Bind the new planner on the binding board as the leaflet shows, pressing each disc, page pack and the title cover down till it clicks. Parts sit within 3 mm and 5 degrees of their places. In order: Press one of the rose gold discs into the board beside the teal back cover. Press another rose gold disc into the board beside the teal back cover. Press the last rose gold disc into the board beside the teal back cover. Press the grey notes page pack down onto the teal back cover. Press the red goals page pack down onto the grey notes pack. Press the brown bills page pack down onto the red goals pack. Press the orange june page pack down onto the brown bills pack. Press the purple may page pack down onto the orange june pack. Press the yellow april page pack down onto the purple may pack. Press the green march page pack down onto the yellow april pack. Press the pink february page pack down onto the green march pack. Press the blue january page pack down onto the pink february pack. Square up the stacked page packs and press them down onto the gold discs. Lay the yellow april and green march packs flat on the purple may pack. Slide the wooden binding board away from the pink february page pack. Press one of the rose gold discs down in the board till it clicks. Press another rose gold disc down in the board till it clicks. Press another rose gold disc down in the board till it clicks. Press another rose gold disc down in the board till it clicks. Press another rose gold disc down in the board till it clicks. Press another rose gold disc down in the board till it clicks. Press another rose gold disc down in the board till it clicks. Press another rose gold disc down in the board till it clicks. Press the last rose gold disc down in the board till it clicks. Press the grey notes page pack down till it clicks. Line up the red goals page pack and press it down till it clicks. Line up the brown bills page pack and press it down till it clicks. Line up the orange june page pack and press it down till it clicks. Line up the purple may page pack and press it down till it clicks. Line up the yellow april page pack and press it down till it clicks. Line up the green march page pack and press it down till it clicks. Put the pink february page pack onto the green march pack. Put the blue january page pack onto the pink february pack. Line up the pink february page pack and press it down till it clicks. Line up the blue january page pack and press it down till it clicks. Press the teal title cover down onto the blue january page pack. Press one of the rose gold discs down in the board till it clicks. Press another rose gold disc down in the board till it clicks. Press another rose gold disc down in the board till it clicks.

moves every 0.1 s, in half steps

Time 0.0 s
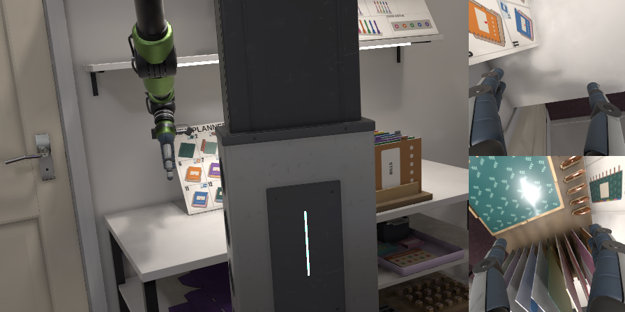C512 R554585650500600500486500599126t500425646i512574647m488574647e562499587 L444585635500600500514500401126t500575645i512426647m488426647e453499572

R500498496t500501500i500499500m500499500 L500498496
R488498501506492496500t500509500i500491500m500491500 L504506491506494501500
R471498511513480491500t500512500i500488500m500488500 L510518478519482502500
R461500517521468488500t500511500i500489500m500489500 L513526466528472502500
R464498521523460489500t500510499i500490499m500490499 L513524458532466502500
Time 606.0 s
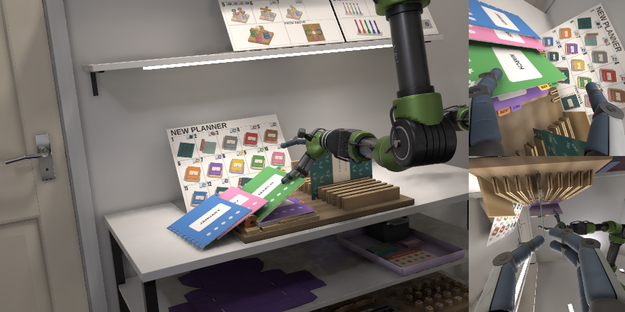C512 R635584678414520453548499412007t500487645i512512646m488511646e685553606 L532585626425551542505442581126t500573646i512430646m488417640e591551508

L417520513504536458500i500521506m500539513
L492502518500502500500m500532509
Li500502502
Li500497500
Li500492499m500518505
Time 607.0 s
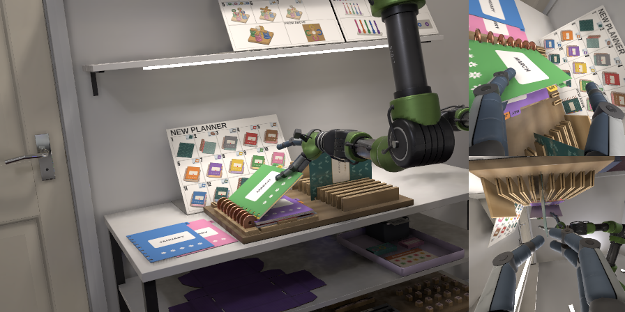C512 R633585679414521453548499412007t500487645i512512646m488511646e685553606 L530585626423550539505443582115t500573646i512442651m488440651e592551507

Li500476492m500496499
Li500475491m500496499
Li500474490m500497499
Lt500494500i500489494m500502498
Lt500488500i500501497m500509499
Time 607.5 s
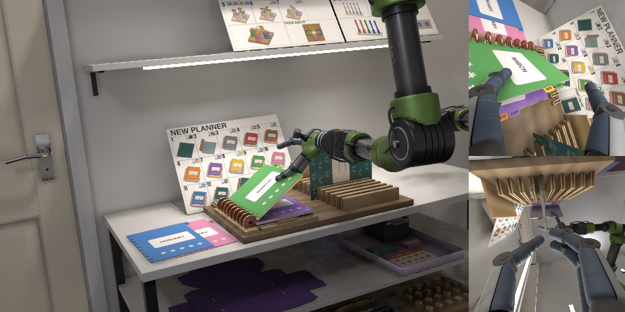C512 R633585680414521453548498412007t500487645i512512646m488511646e685553606 L530585626423549540506443582117t500569646i512437648m488433647e592551507

Lt500488500i500505498m500511500
Lt500496500i500498499m500501500
Lt500490501i500508500m500508501
Lt500477501i500519501m500519501
Lt500465498i500529500m500530500
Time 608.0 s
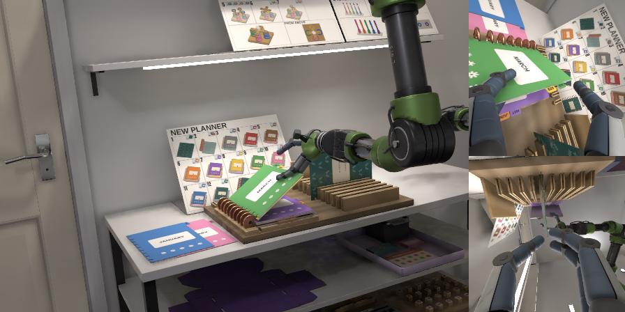C512 R633585679414521453548498412007t500487645i512512646m488511646e685553606 L531585626424551540505443582081t500547647i512448648m488450648e592551507

L500504500503502495500t500505499i500499499m500499499
Li500490499m500487499
L498500499i500484498m500481498
Li500488498m500488498
Li500489498
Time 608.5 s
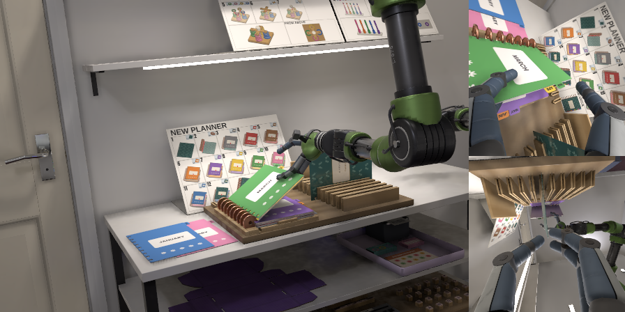C512 R633585680414521453548498412007t500487645i512512646m488511646e685553606 L530585626425551541505442581097t500557646i512446646m488439646e592551507

hold
L501502498i500491499m500500499
L503504499m500502500
L507510499498502504500m500504501
L512518497496502509500m500504501
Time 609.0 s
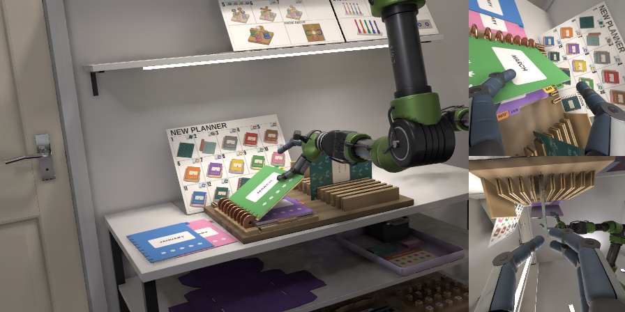C512 R633585680414521453548499412007t500487645i512512646m488511646e685553606 L531586627424550541506442581099t500557646i512444646m488439645e592551507

L517524497497504512500i500491499m500505501
L517524497496504514500m500505501
L516524499497504512500m500506502
L514522498497504512500
L510514498m500506502
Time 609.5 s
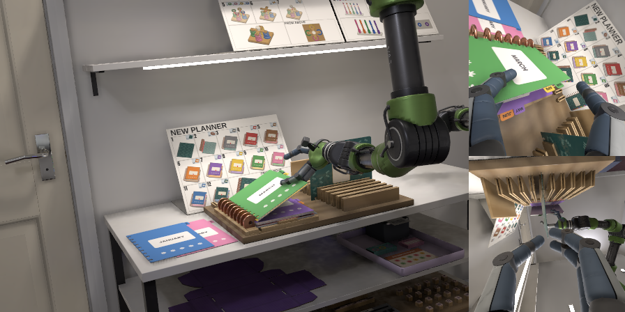C512 R633585680414521453548498412007t500487645i512512646m488511646e685553606 L534591627420542542515446583097t500557646i512445647m488441646e590551507

Li500490498m500506501
Li500489498
Lm500506501
hold
Li500488498
hold
L503506497498500499500
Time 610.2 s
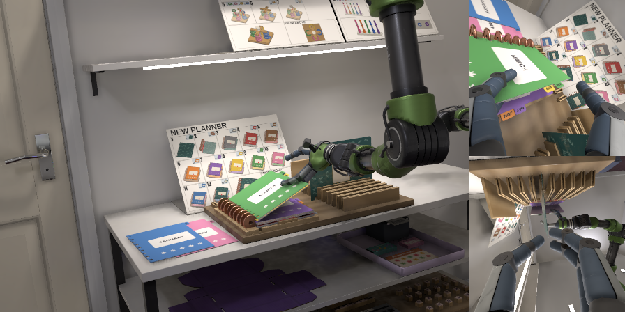C512 R633585680414521453548498412007t500487645i512512646m488511646e685553606 L535591627420541543516446583096t500557646i512445647m488443646e590551507

L508512497498502504500m500506501
L512518497498504508500i500487497
L515520496498506508500
L515522496498506508500
L515522496498506508500i500486497
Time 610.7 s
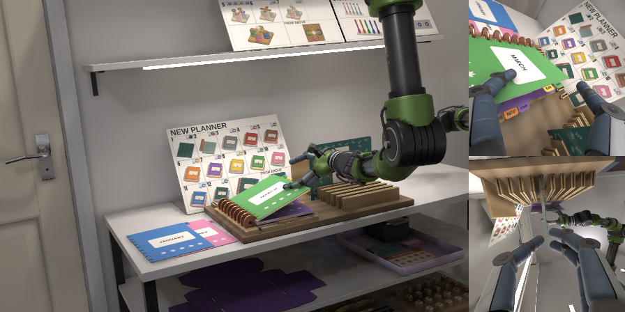C512 R633585680414521453548498412007t500487645i512512646m488511646e685553606 L537595626418535545523448583096t500557646i512445647m488444646e589551507

L513522495498504508500
L512522497498506508500
L512522497499506506500
L512522497499506506500i500486496
L511518496500504504500
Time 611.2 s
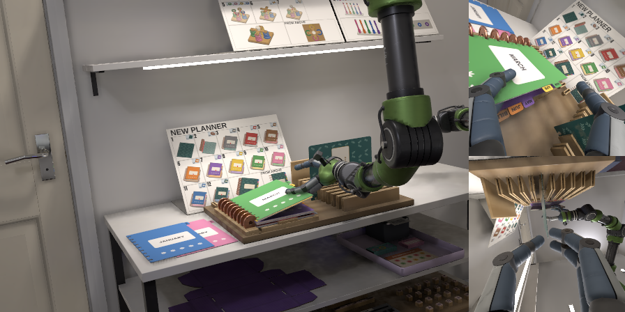C512 R633585679414521453548498412007t500487645i512512646m488511646e685553606 L540599626417528548531451582096t500557646i512444647m488444646e588552509

hold
hold
hold
L502504501496500498500
L502506501494502504500
L504508502492502507500
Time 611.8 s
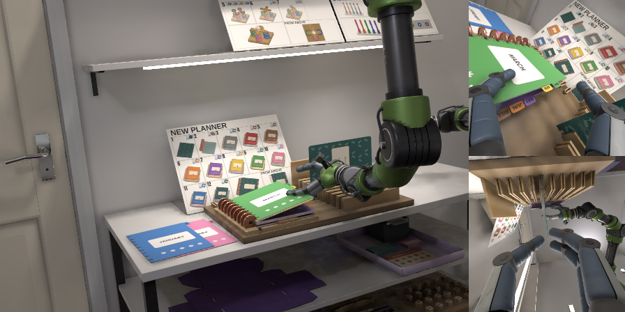C512 R633585679414521453548499412007t500487645i512512646m488511646e685553606 L541600626416525548533454582097t500557646i512443647m488443646e587552510

L504508500493502510500i500488497
L504508500492502512500
L504510500491502514500m500506501
L504508502491502514500i500490497
L504508502494502513500i500492498
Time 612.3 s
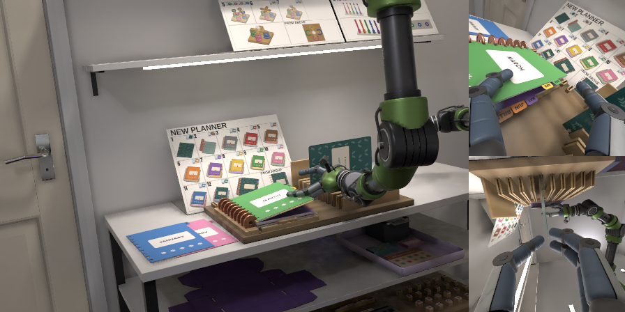C512 R633585680414521453548498412007t500487645i512512646m488511646e685553606 L542602627415519548539462584098t500557646i512439646m488445646e587553511

L502504501496502509500m500505501
Li500496499
Li500498499m500503501
Li500499500m500502501
Li500499500m500501501
Li500501500
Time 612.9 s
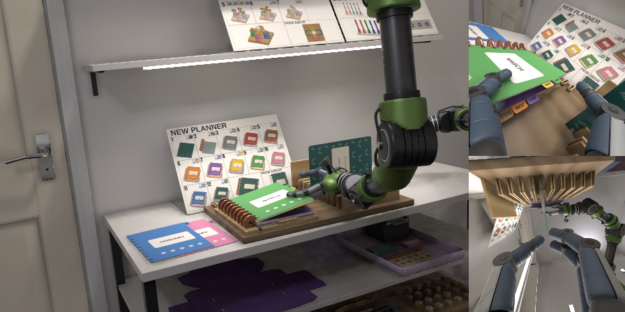C512 R633585680414521453548498412007t500487645i512512646m488511646e685553606 L542603627414517549541466584098t500557646i512439646m488446647e587553512

L501500498496502500500i500501500m500501500
L501502498492502503500i500502500m500500499
L501502498489502506500i500502501m500499500
L501502498489502506500i500503501
L500502500487502505500i500503501m500498500
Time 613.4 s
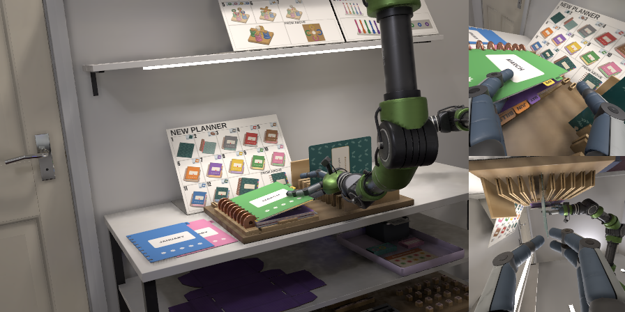C512 R633585680414521453548498412007t500487645i512512646m488511646e685553606 L542603627414517549543472586097t500557646i512441646m488445647e587553512

L500502500487504505500i500503501
L500500500487504505500i500503500
L501500498489504506500i500503500m500499499
Lm500499499
Li500501500
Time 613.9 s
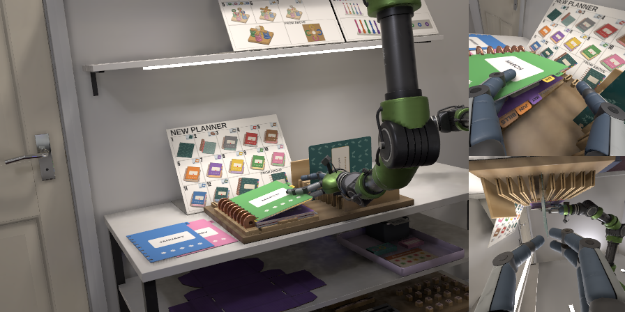C512 R633585680414521453548498412007t500487645i512512646m488511646e685553606 L542604627415518549546481587096t500557646i512445647m488444647e587553511

Li500499500
Lm500499500
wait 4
L500500496
hold
hold
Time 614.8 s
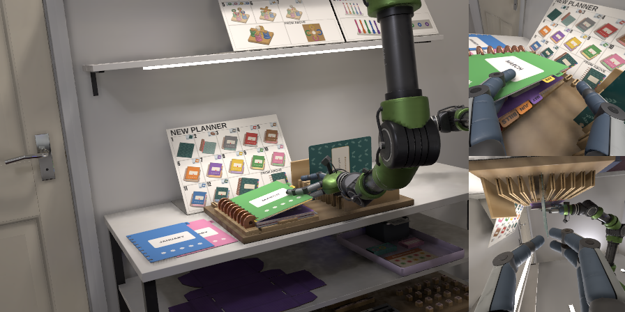C512 R633585680414521453548498412007t500487645i512512646m488511646e685553606 L542604627415518549546481587096t500557646i512444647m488443646e587552511

hold
L503498497
L507498494
L510498493499500502500m500501500
L510500492
L512498492
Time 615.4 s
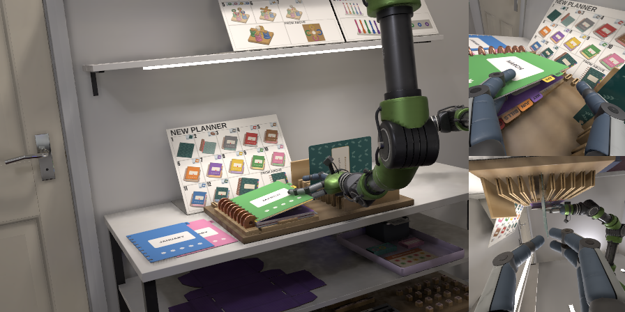C512 R633585680414521453548498412007t500487645i512512646m488511646e685553606 L543604626415518549546481587096t500557646i512444647m488444646e587552510

L512500492
hold
hold
hold
L504500500499500497500
L508504502500500496500
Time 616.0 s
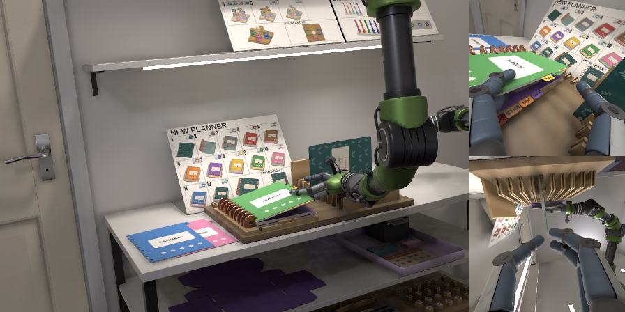C512 R633585680414521453548498412007t500487645i512512646m488511646e685553606 L545604625415518549546481587096t500557646i512444647m488444646e586552509

L510506502503500495500m500500501
L510506502503500495500
L508504502
hold
L501500498501500498500
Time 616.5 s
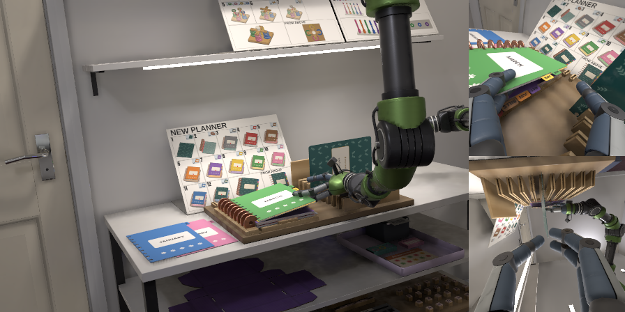C512 R633585680414521453548498412007t500487645i512512646m488511646e685553606 L547605626415520550546479586096t500557646i512444647m488444647e585552510

hold
Lm500500499
hold
L501498498499500502500
L501494498497500505500
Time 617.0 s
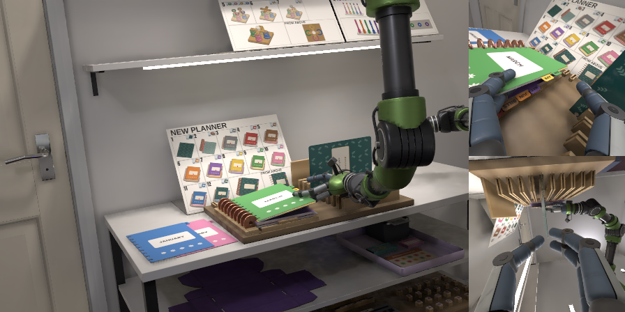C512 R633585680414521453548498412007t500487645i512512646m488511646e685553606 L547605626415520550546479586096t500557646i512444647m488444646e585552510

L501490498495500511500
hold
L501494498
L504496500
L510496502
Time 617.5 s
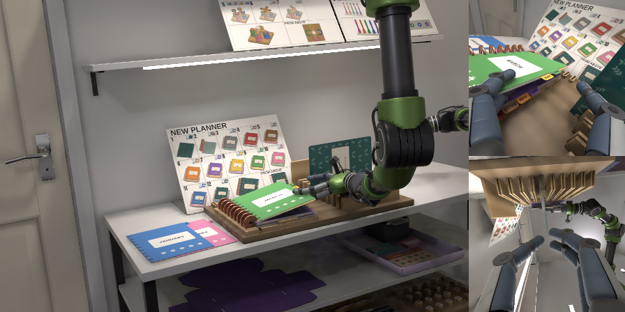C512 R633585680414521453548498412007t500487645i512512646m488511646e685553606 L547604626415517549547483587096t500557646i512444647m488444646e585552510

L514498504
L514498504
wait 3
L501498498
hold
hold
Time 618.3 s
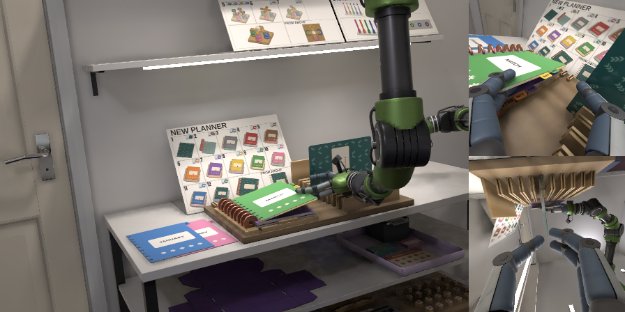C512 R633585680414521453548498412007t500487645i512512646m488511646e685553606 L549604627415517549546483587096t500557646i512444647m488444646e584553511

L503498497502506501500
L504498495504514502500
L508498493504520502500m500500501
L506500492504520502500
L508500493505520503500
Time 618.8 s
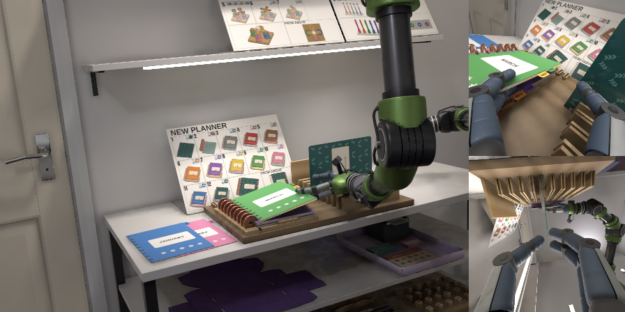C512 R633585680414521453548498412007t500487645i512512646m488511646e685553606 L550604627419516557554481582097t500557646i512444647m488443647e585552508

L508500493505520503500m500501500
L508500493505522503500
L508500493504522502500
L506500492505522503500
L508500493504522502500
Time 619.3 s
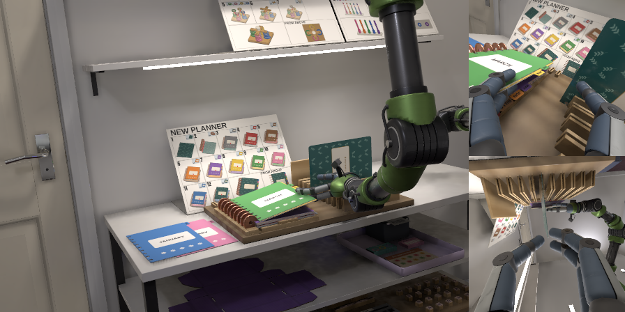C512 R633585680414521453548498412007t500487645i512512646m488511646e685553606 L552604626429512569566479572096t500557646i512444647m488444647e590551505

L507500490505522503500
L508502493504520502500
L507502494502514501500m500500499
hold
hold
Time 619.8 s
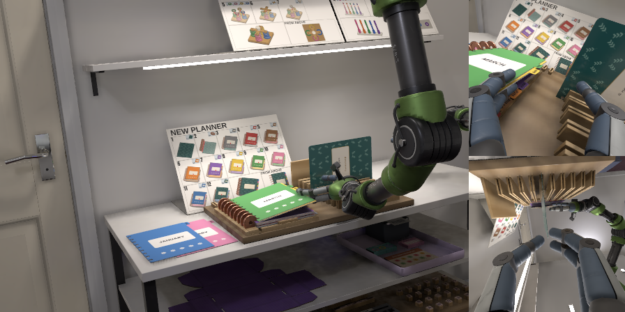C512 R633585680414521453548498412007t500487645i512512646m488511646e685553606 L553604625438510578575478563096t500557646i512444647m488444646e594550505

Lm500499500
hold
hold
hold
L499502497499500497500
L498504499497500497500
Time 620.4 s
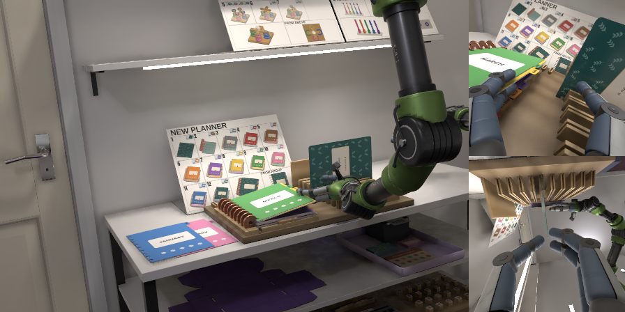C512 R633585680414521453548498412007t500487645i512512646m488511646e685553606 L553604625438511578575478563097t500557646i512444647m488443646e595550505

L498506499494500495500
L500504500494500495500
L506504501
L512502503
hold
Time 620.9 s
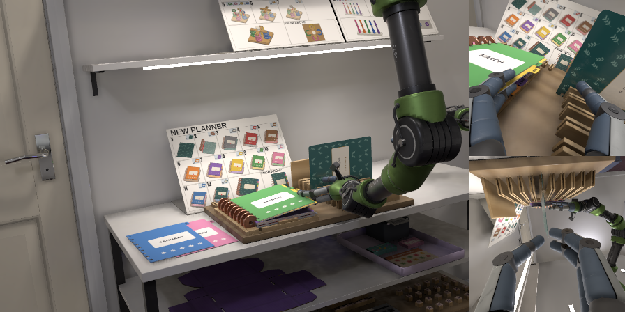C512 R633585680414521453548498412007t500487645i512512646m488511646e685553606 L554606625438515577574478563097t500557646i512444647m488443646e594550504

hold
Lm500501501
hold
hold
L499496497502500492500
L497492497505500485500
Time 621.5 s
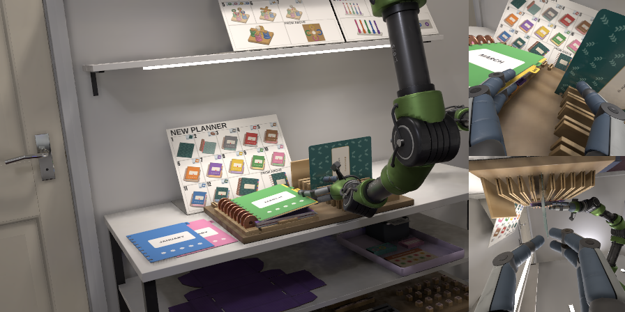C512 R633585680414521453548498412007t500487645i512512646m488511646e685553606 L554606626438515577574477563096t500557646i512444647m488444647e594550504

L495490497507500479500i500501500
L493490497510500478500
L493488497510500478500m500501500
L493490497509500476500
L493490497509500476500i500499500
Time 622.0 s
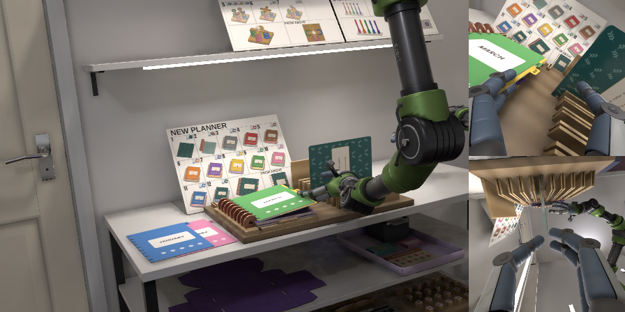C512 R633585680414521453548498412007t500487645i512512646m488511646e685553606 L553604625441520578569461561096t500557646i512445647m488444647e596550504

L494492495508500477500
L497494497507500485500m500500499
L503496499i500498500
L506498501
L508498502i500498500
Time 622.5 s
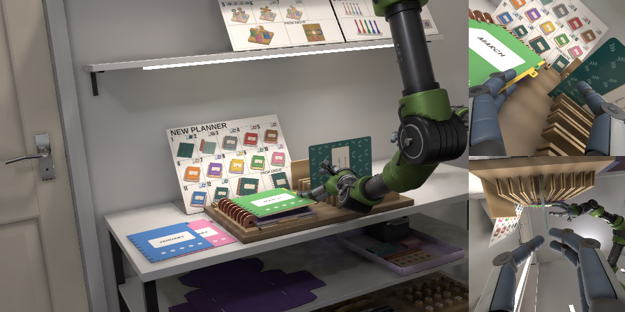C512 R633585680414521453548498412007t500487645i512512646m488511646e685553606 L553603625443522579564452560096t500557646i512445647m488444646e596550504

hold
Li500498499
hold
hold
Li500498500
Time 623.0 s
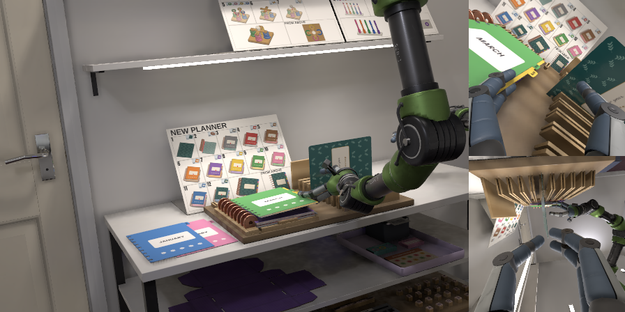C512 R633585680414521453548498412007t500487645i512512646m488511646e685553606 L553603626443522579564452560097t500557646i512444646m488443646e596550503

L503500499m500502501
L505502498504500502500
L507504499505500504500
L507504499506500505500
L509502500506500505500
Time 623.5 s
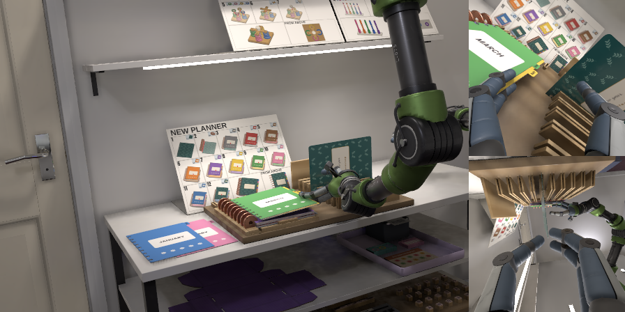C512 R633585680414521453548498412007t500487645i512512646m488511646e685553606 L554603626443518580566452558097t500557646i512444647m488443647e595550504

L509504500506500505500i500498500m500503501
L507504499505500504500
L504508500
L503508499
L501510498m500502500
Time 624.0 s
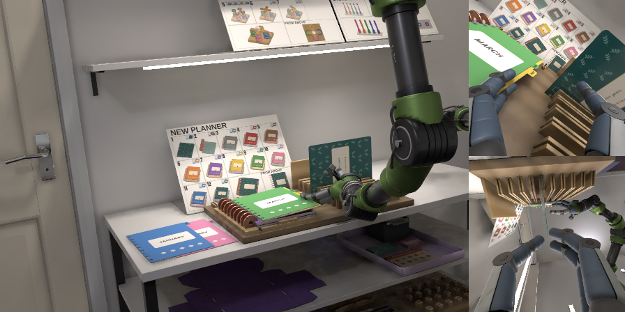C512 R633585680414521453548498412007t500487645i512512646m488511646e685553606 L556605626442515580567452557096t500557646i512444647m488444647e593551506

L501508498500500500500
hold
hold
L501500498
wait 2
L501504498498500504500i500498499
L503508499496500509500
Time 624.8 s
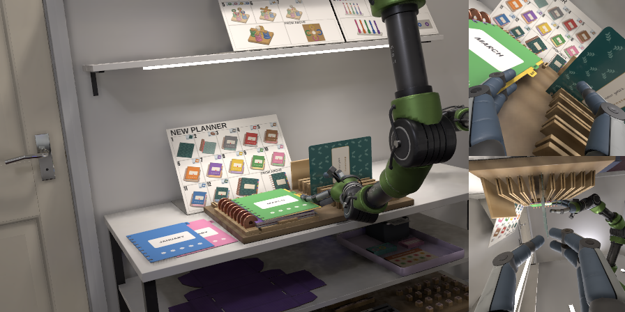C512 R633585680414521453548498412007t500487645i512512646m488511646e685553606 L556606626442515580567452557096t500557646i512444647m488444647e593551507

L504510500494500513500m500502500
L504512500494500513500
L504512500496500514500
L504512500496500514500
hold
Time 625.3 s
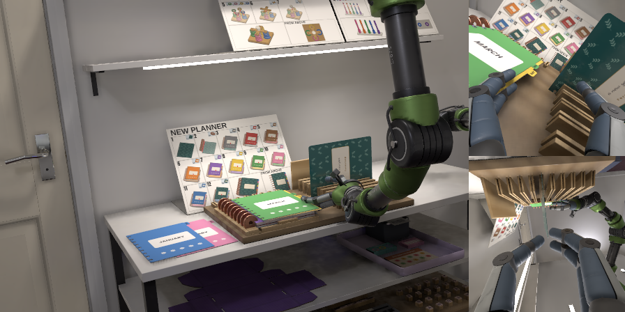C512 R633585680414521453548498412007t500487645i512512646m488511646e685553606 L556608626441511580571461558096t500557646i512444646m488444647e592552509

L503504499i500498500
L507502499
L511502501m500501500
L511502501
hold
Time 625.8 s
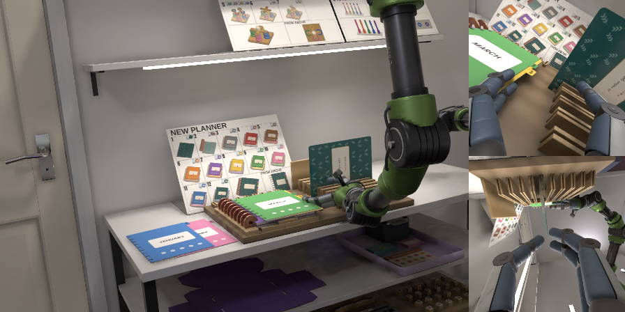C512 R633585680414521453548498412007t500487645i512512646m488511646e685553606 L558609627441511580572464559097t500557646i512442646m488445646e591552509

hold
Li500501500m500500501
hold
L501500498
Li500501500m500500499
L503498499m500500499
L506494501501500498500i500501500
L511492501
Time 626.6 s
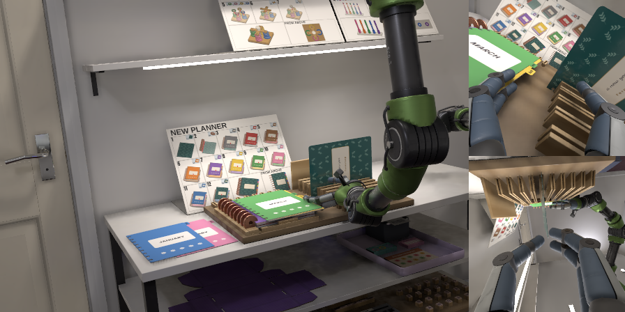C512 R633585680414521453548498412007t500487645i512512646m488511646e685553606 L559609627441511580572464559097t500557646i512443646m488444646e590552508

Li500502500
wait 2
Li500501501
hold
R501494498 Lm500500501
R501474498
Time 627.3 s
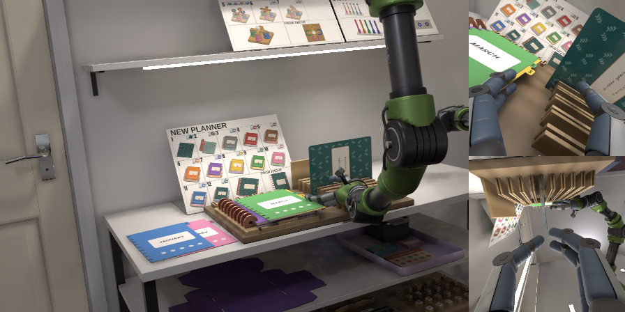C512 R633585680414521453548498412007t500487645i512512646m488511646e685553606 L559608627441511580572463558096t500557646i512445647m488443647e589552508

R497452497502502501500 Li500499500
R485436489510510507500 Li500499500
R469432477520518514500 L501498498
R451432462529524518500
R438434452533528520500 L501498498
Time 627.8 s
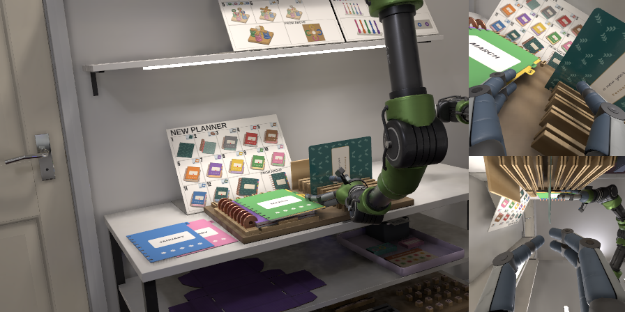C512 R627572676409520465538512408007t500487645i512512646m488511646e685555596 L559608627441511580572463559096t500557646i512444647m488443647e589552508

R427434444534528518500 Li500499499
R416436439534528518500
R408434436533530515500 Lm500501499
R403436433532530512500
R399438432530532507500
